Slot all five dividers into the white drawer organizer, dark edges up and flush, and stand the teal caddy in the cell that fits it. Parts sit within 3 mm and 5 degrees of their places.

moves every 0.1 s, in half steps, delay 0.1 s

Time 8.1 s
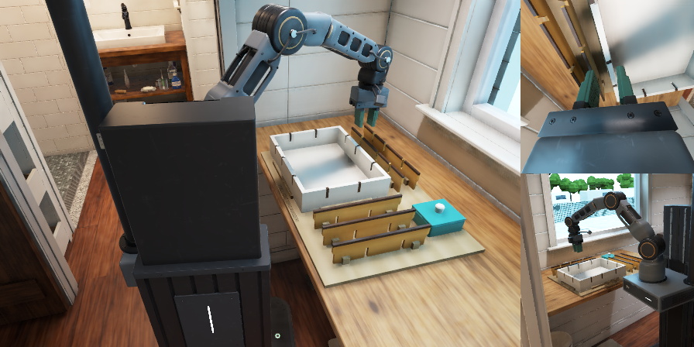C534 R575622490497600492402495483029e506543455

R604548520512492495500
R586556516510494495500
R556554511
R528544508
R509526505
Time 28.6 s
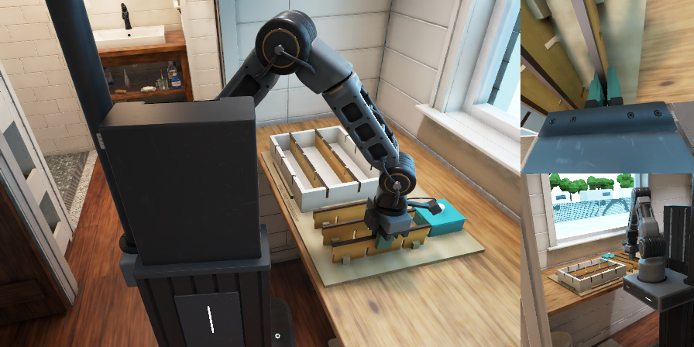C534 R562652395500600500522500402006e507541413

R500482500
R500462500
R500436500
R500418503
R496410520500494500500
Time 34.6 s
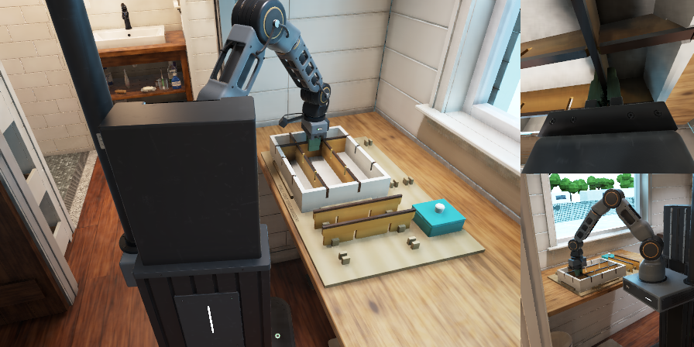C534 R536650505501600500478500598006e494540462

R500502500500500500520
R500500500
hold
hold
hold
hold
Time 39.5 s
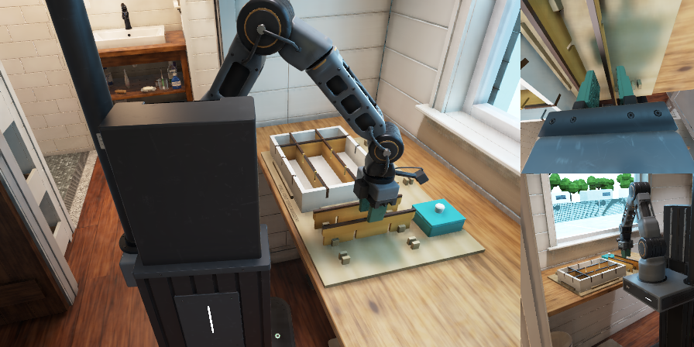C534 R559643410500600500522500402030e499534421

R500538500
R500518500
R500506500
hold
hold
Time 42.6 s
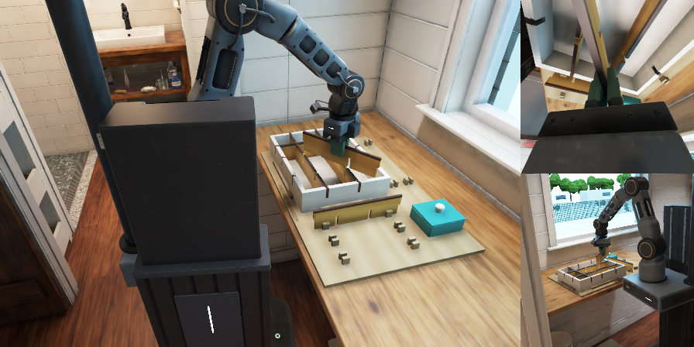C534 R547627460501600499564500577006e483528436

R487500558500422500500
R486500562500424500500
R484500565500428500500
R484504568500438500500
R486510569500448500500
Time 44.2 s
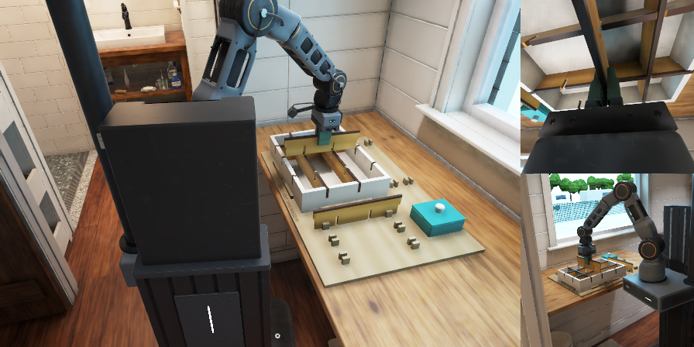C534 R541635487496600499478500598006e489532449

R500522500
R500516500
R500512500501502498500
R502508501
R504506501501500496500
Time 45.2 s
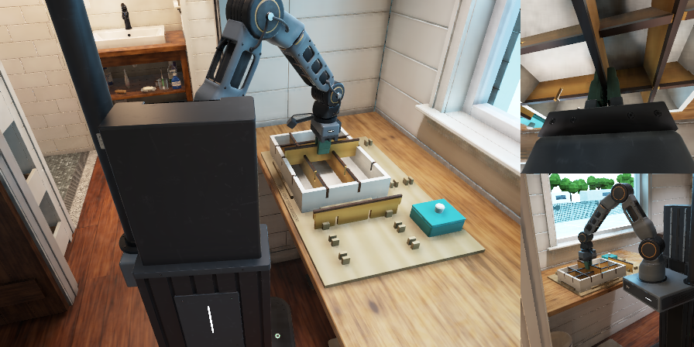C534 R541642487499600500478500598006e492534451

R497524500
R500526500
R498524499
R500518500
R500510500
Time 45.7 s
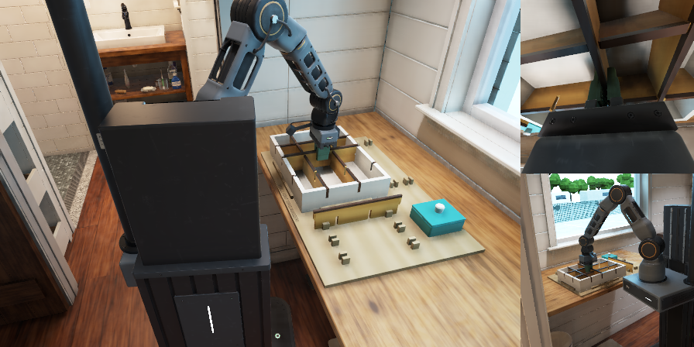C534 R541648487500600500478500598006e495536453

R500504500
hold
hold
R500502500500500500520
R500500500
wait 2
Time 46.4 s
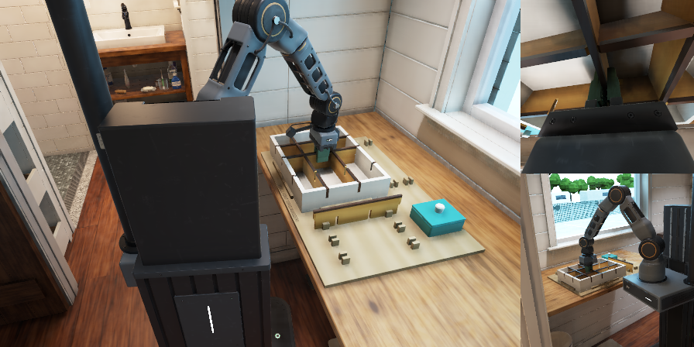C534 R541650487500600500478500598006e495537454

hold
hold
hold
hold
R500482500500500500504
R500462500
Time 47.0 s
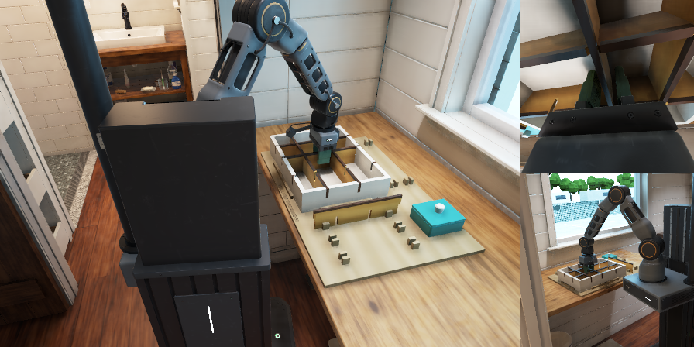C534 R541650487500600500478500598026e495537454

R501434493
R504420480
R513432445
R521458410
R525482390
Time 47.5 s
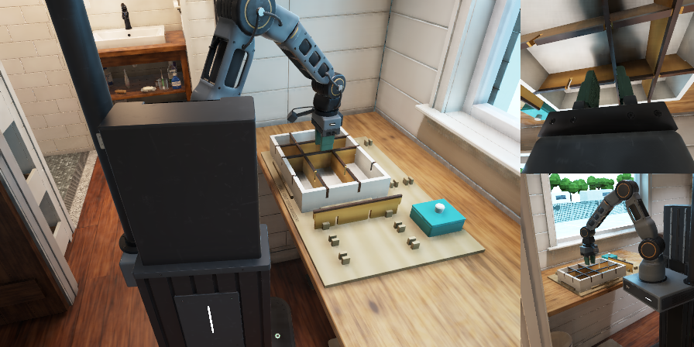C534 R542634481501600500478500598030e487530445

R527494386
R526500383
R528502382
R528502382498500499500
R526502383
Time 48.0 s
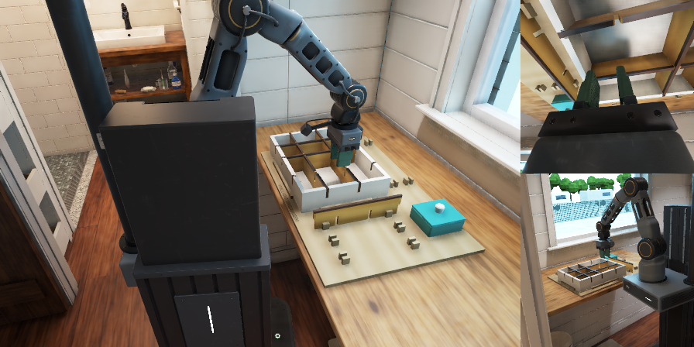C534 R549632452500600501478499598030e485528435

R525506390
R522514403
R516524432
R508530462
R505520485
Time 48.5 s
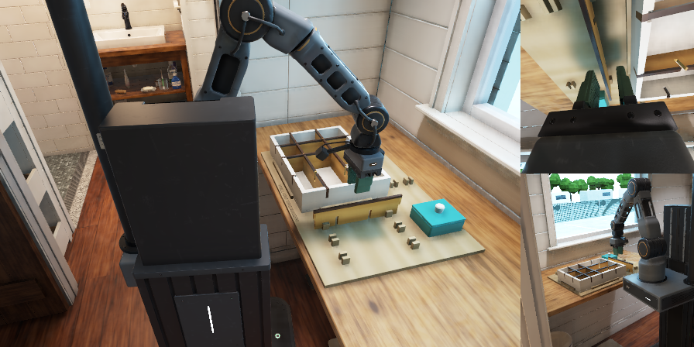C534 R554634426500600501478499598030e490529428

R501508496
hold
hold
R500516500
R501534498
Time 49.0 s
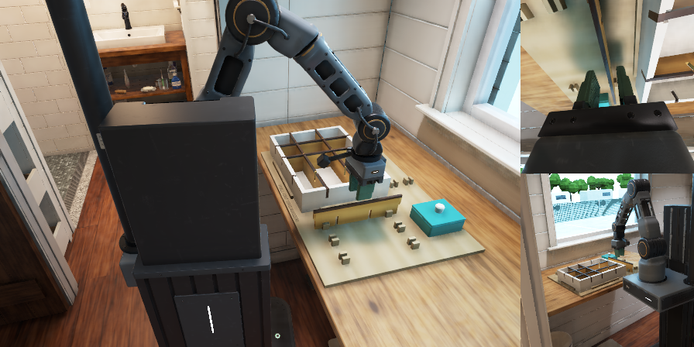C534 R555637424501600500478500598030e492530427

R501552498
R498558499499500502470
R497552500
R500538500
R500520500
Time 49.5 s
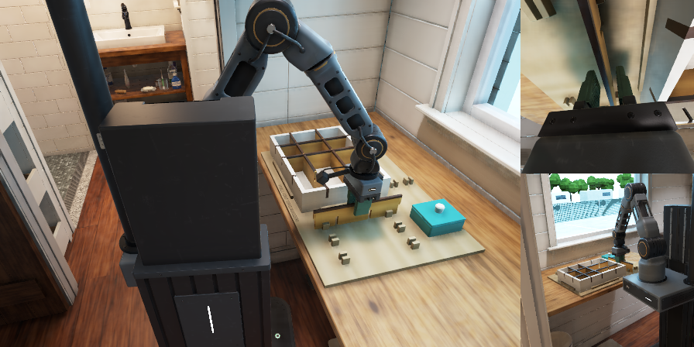C534 R555650424500600500478500598023e501535427

hold
hold
hold
hold
R500484500
R500466500
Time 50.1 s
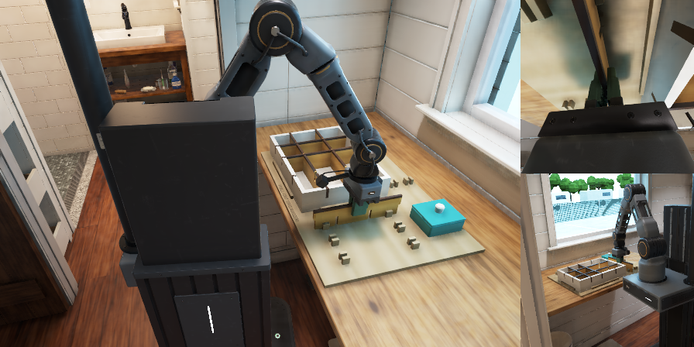C534 R555652424500600500478500598006e502536427

R500446500
R500430503
R498414511
R494412526
R486436559500500500500
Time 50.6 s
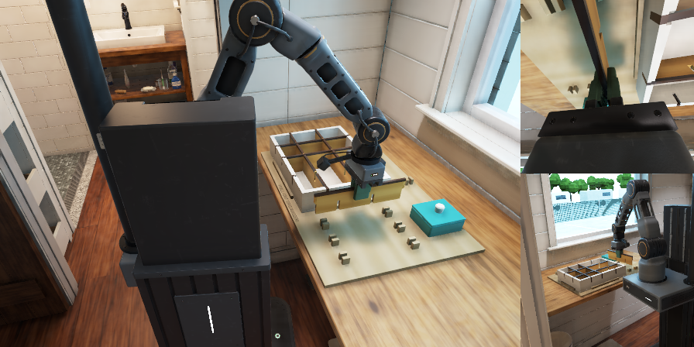C534 R555636425500600499478501598006e492530427

R480468591
R476492605
R476500605
R476506598
R480512588
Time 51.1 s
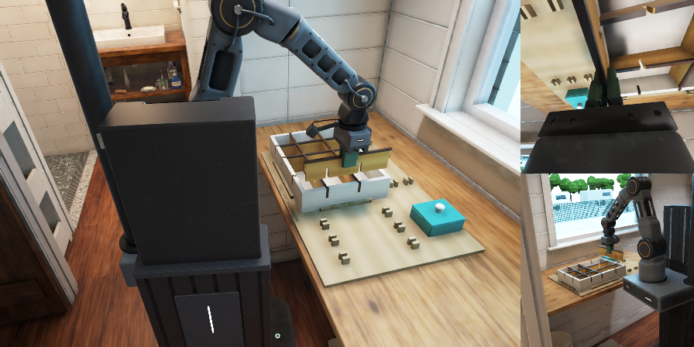C534 R550627447500600499478501598006e483527433

R486520562
R490522536
R495516515
hold
hold
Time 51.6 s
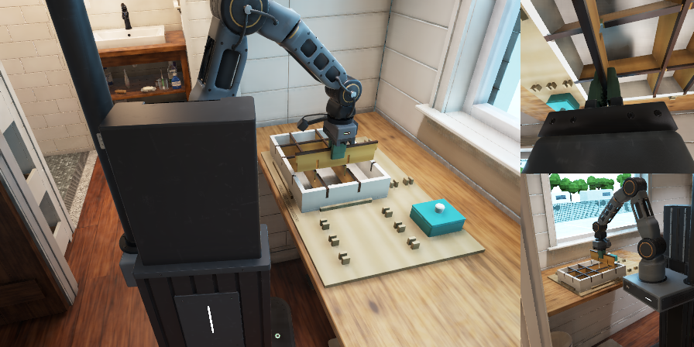C534 R546631461500600499478501598006e485528437

R500500500
R500502500
R499512502499500504500
R499522502498500509500
R502528501498500509500
R500530500500500506500
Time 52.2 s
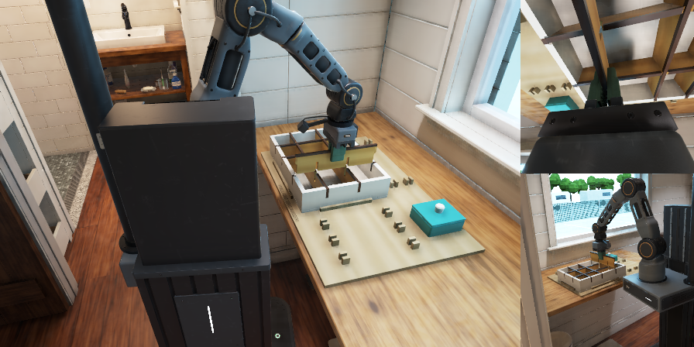C534 R546634461497600499478501598006e488529439

R500526500500500503500
R500522500
R500516500
R500510500500500497500
R503508500
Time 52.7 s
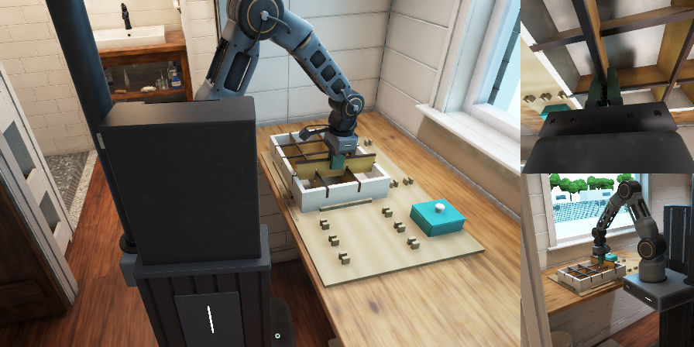C534 R546640461494600498478500598006e493532440

R504506501501500496500
R503506500
R500506500501500496500
R500508500502500494500
R500510500501500496500
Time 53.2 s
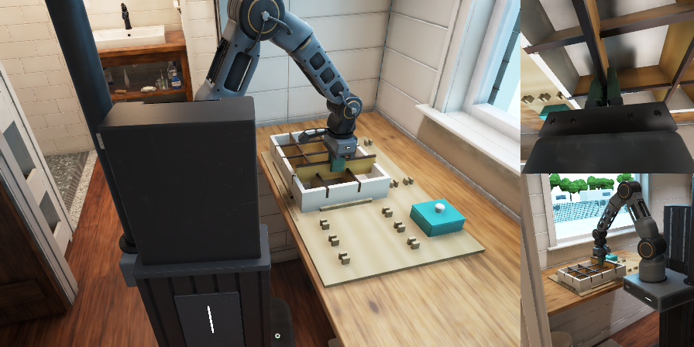C534 R547642461498600499478500598006e493532441

R500520500
R497526500
R497526500
R498522499
R500516500
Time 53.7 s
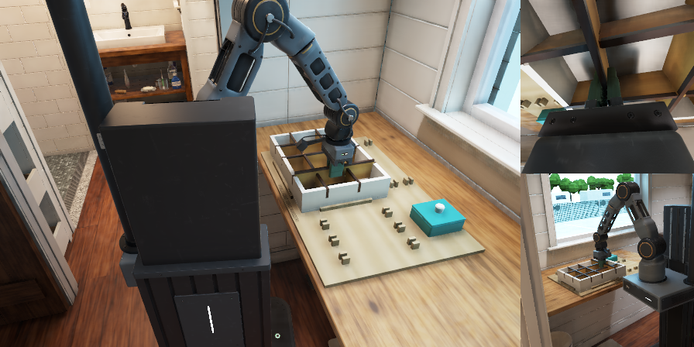C534 R546647461500600500478500598006e495533442

R500510500
R500506500
hold
hold
R500502500500500500520
R500500500
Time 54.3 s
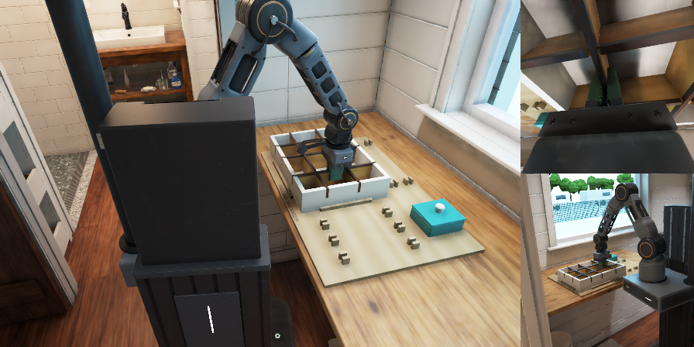C534 R546650461500600500478500598006e497534442

hold
hold
hold
hold
hold
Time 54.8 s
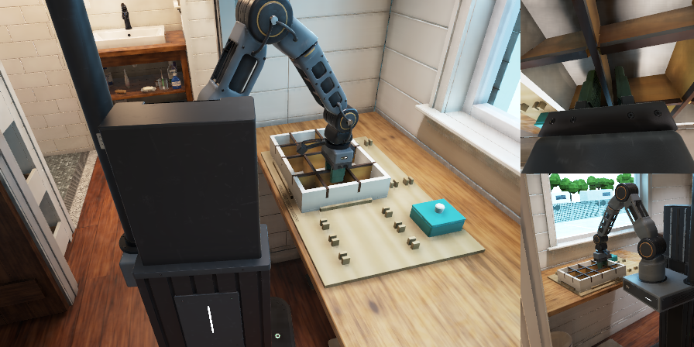C534 R546650461500600500478500598026e497534442

hold
R500482500500500500504
R500460500500502500520
R504434495503506500500
R513422488506514502500
R533434473512530508500
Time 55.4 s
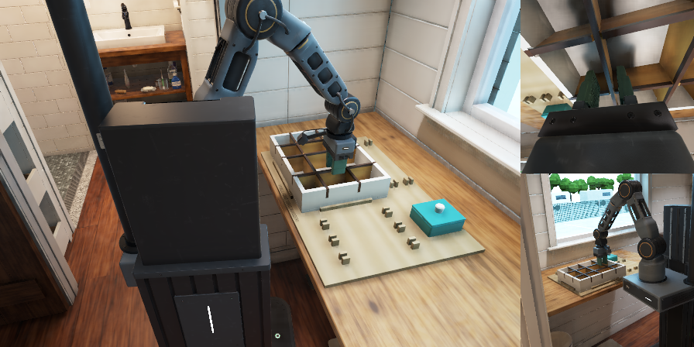C534 R547640460500600501481499598034e492531440

R551460459518546513500
R557482454523558517500
R555494455524564518500
R551498459524566518500
R551500462524568518500
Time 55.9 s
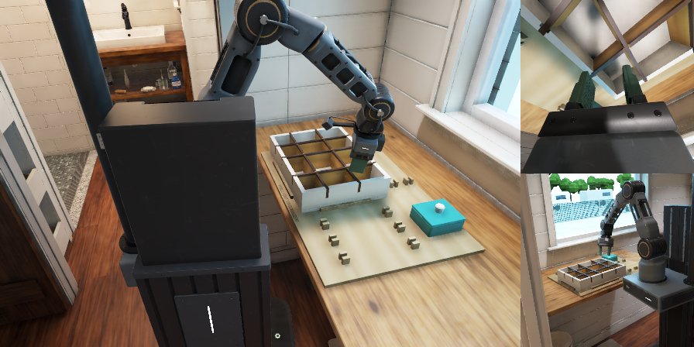C534 R560632450492597522529482594046e495532433

R550500463526570519500
R550498463527570518500
R550498463525570516500
R550498463525570516500
R550498463527570518500
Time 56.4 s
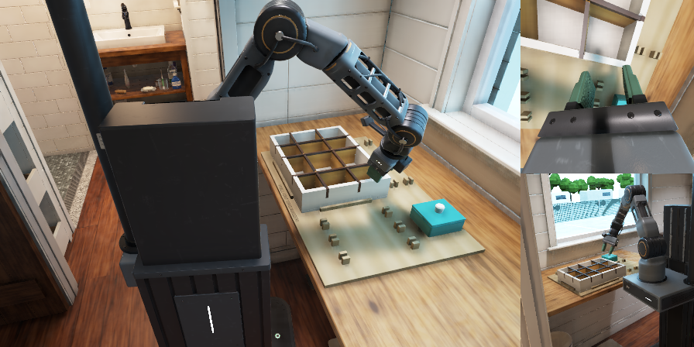C534 R573631440499588548582473551046e505537425

R549498461527568518500
R554496459525568516500
R555496457525568516500
R557498454524566518500
R561498450523562517500
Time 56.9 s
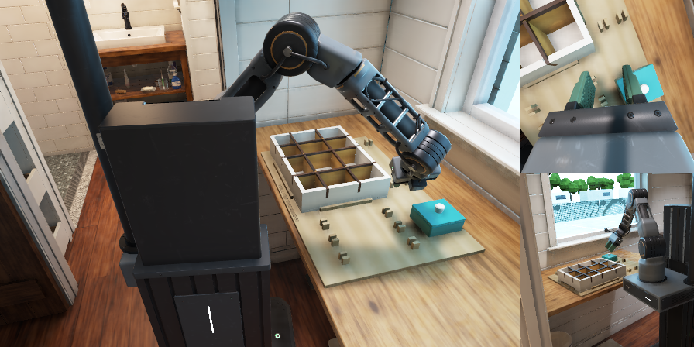C534 R587630429521576562598484487046e510542416

R564500447520556514500
R561504447518546510500
R549508458510530506500
R535512472505516504500
R516510487
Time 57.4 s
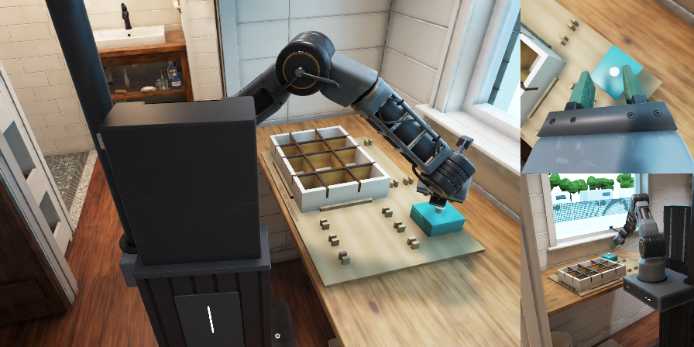C534 R602631417538570561585499448046e516549410

R504504495
hold
hold
R503514508
R510528516
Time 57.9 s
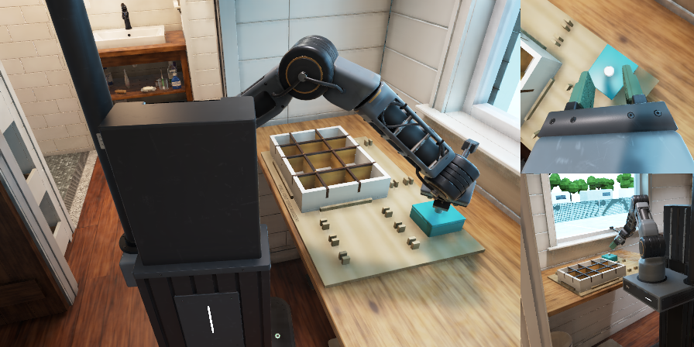C534 R603632415539570561584500446046e517551409

R515542523
R516548527500500500460
R513544524500500500460
R510532519500500500460
R505514510
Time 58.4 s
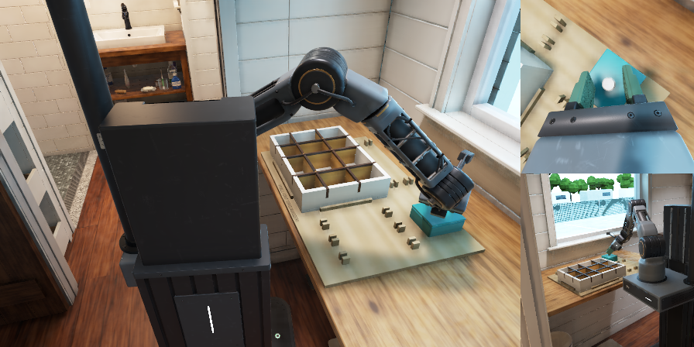C534 R607643422538570561585500447045e523557410

R502504501500500500460
hold
hold
hold
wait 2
R500482500
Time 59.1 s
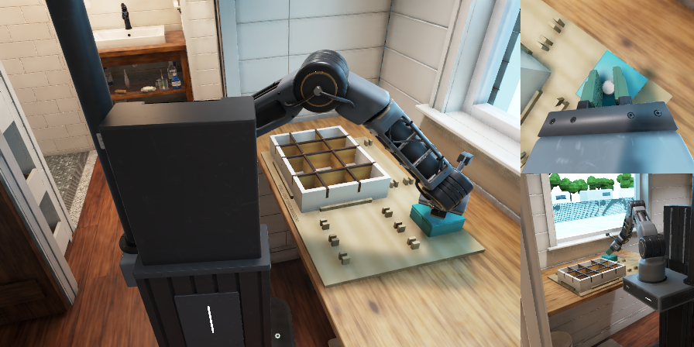C534 R607644422538570561585500447021e524558411

R500462500
R500430503
R501412511501504498500
R497414540500518500500
R488434569499534504500
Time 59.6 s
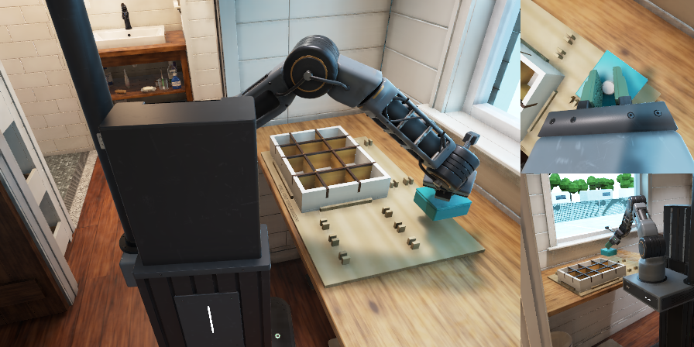C534 R607629424540569560583500444021e519552412

R465458578498548506500
R442474568498556506500
R431484565498560506500
R436490566497558503500
R449496554497548500500
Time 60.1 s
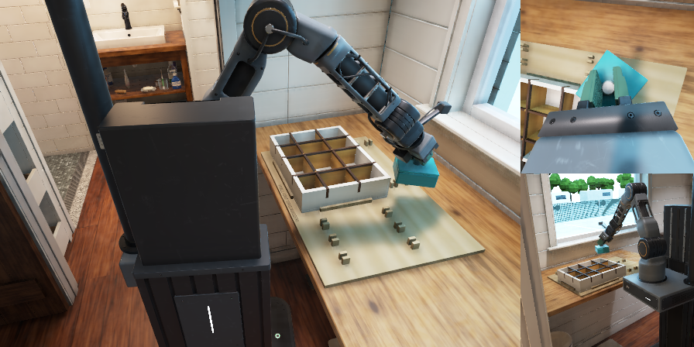C534 R595620443560572535548502412021e500534426

R462498536498534499500
R468500528498528499500
R467502527497526500500
R456502536497532500500
R438502547497544497500
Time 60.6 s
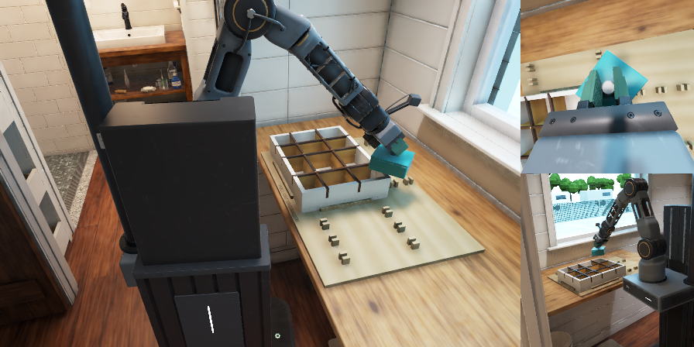C534 R585620453568572513519500402021e489529433

R422502560498552496500
R419502567503552497500
R417502566504550498500
R414506563506548500500
R409508548503544500500
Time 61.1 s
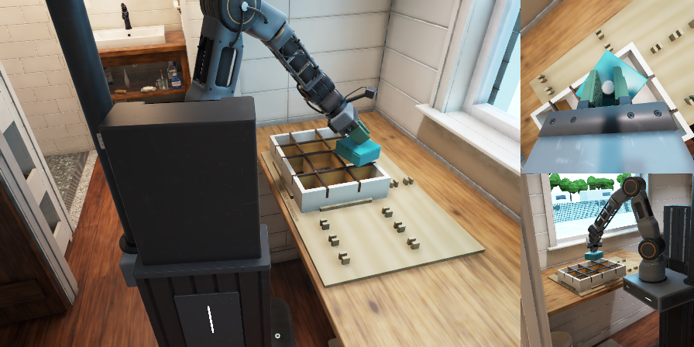C534 R564620469568571482473502404021e480527441

R407510523498540499500
R419512502496532499500
R443516490494520500500
R469516490496510502500
hold
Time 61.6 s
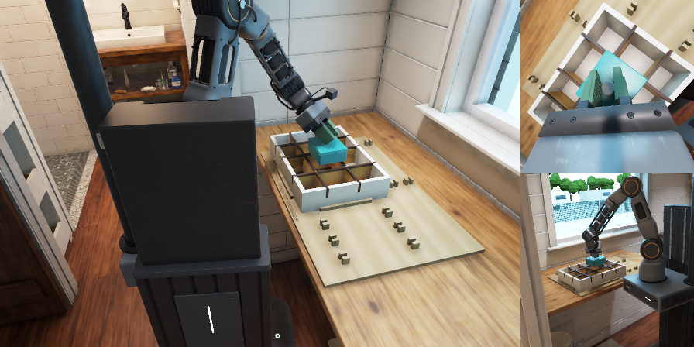C534 R544624472562569463448500415021e476528446

hold
hold
hold
R502508501501500498500
R502516501
R502520501
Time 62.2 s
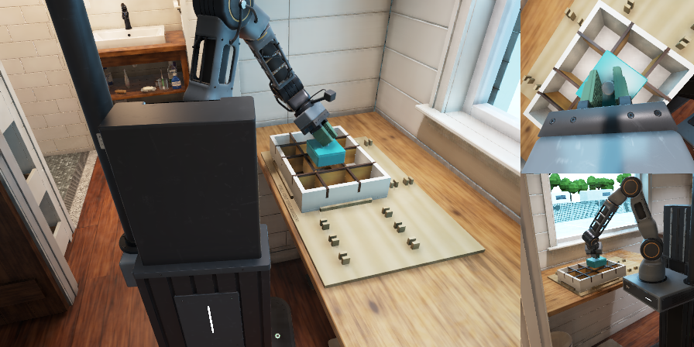C534 R544625472561569462447501415021e477528447

R500520500
R500526500
R500534500
R500536500
R498534499
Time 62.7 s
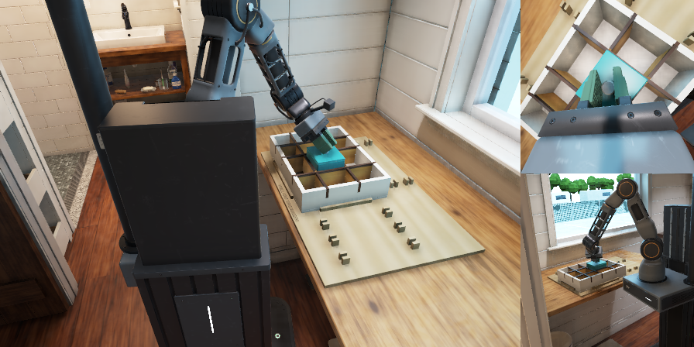C534 R544632472561569462447501415021e481530451

R500530500
R500528500
R500524500
R500522500
R500518500
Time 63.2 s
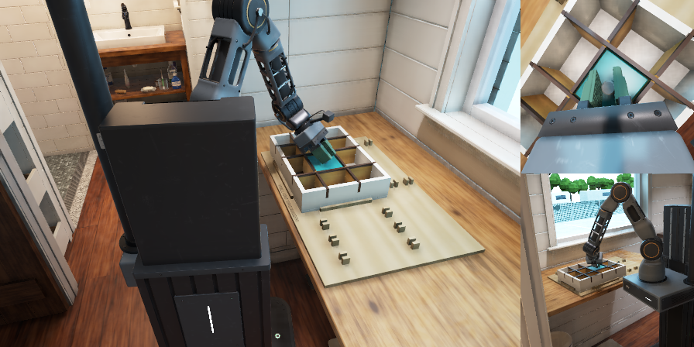C534 R544640472561569462447501415021e485533457

R500514500
hold
hold
R500502500500500500513
hold
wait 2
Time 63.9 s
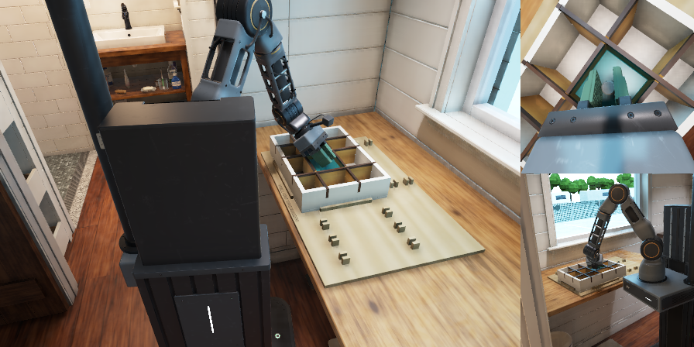C534 R544643472561569462447501415021e487535459

R500500500
hold
hold
hold
R496480502
R493458505500500500526
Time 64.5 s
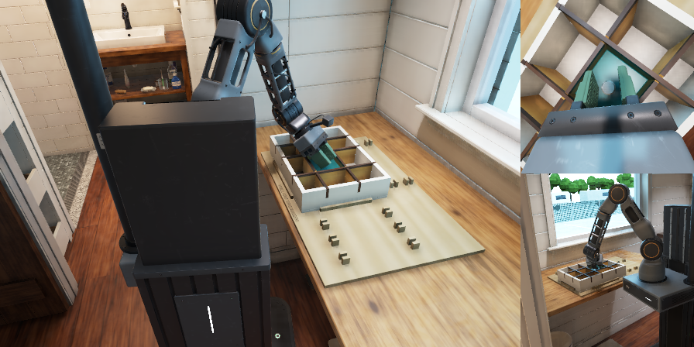C534 R544643472561569462447501415034e487535459

R490428505
R489404507
R490390505
R496390502
R500412500
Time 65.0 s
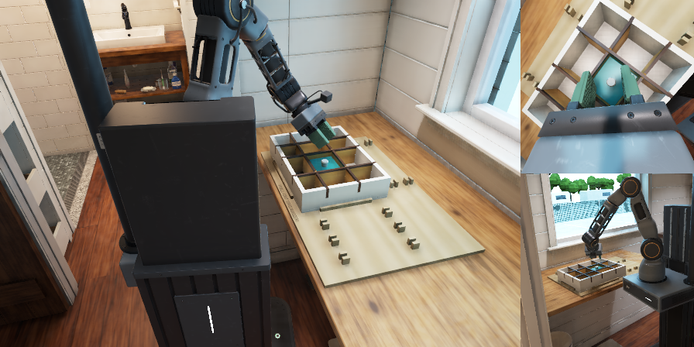C534 R542623473562569463447501415046e475527446

R500442500500502500500
R502472501
R502490501500500500500
hold
hold
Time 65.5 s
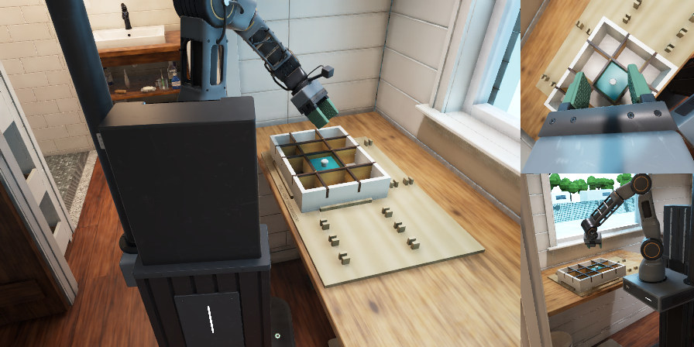C534 R542609473561570463447501415060e469525438

hold
hold
hold
hold
hold
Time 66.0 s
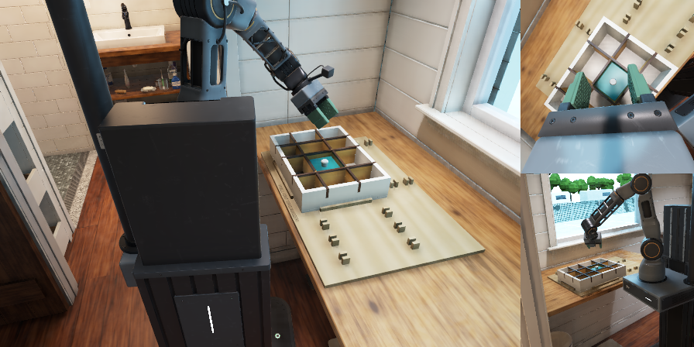C534 R542609473561569463447501415060e469525438

hold
hold
